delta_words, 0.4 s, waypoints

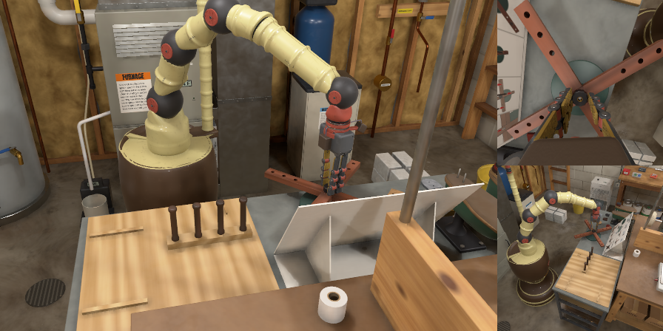R 241 706 1067, 0 100 0, -47 0 88, 34. Base. Camera 793, 1 52 85, 100 -1 0

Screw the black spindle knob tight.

R down 1 cw 50 open 15 B500500500
